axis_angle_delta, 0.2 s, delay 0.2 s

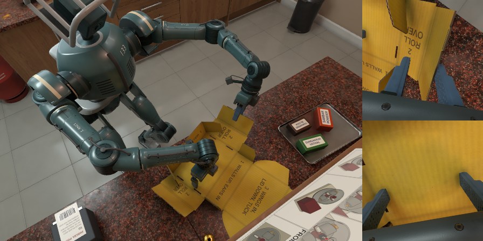R 571 -47 15, 0 0 -100, 1 100 0, 105. L 554 214 96, 0 -37 -93, 1 93 -37, 38. Base. Camera 713 -310 849, -37 41 -84, 79 62 -5

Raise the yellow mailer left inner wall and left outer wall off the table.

right position: 0.0 0.0 -1.9; rotation: 0.41 0.89 0.20 0.5; gripper: 10.5
left position: 0.0 -7.9 5.0; rotation: -1.00 0.03 0.01 7.8; gripper: 2.7
base: 0.0 0.0 0.0
